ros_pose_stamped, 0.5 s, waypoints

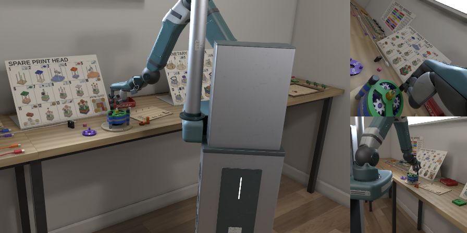R 274 508 90, 14 32 -94, 39 85 35, 0, tips 21 44 80, 17 51 125, 6 43 74. Base. Camera -1191 221 558, 94 1 -33, 2 -100 4
pose: {position: {x: 0.2740, y: 0.5077, z: 0.0899}, orientation: {x: 0.210, y: 0.961, z: 0.174, w: 0.036}}
gripper: {position: 0.0000}
thumb: {thumb_x: 0.0213, thumb_y: 0.0437, thumb_z: 0.0804}
index: {index_x: 0.0167, index_y: 0.0510, index_z: 0.1255}
middle: {middle_x: 0.0060, middle_y: 0.0434, middle_z: 0.0744}
base: {forward: 0.0000, left: 0.0000, turn_left: 0.000}

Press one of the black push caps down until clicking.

pose: {position: {x: 0.2753, y: 0.5092, z: 0.0968}, orientation: {x: 0.208, y: 0.964, z: 0.159, w: 0.035}}
thumb: {thumb_x: 0.0213, thumb_y: 0.0437, thumb_z: 0.0803}
index: {index_x: 0.0176, index_y: 0.0442, index_z: 0.1230}
middle: {middle_x: 0.0060, middle_y: 0.0435, middle_z: 0.0745}
base: {forward: 0.0001, left: 0.0000, turn_left: 0.000}
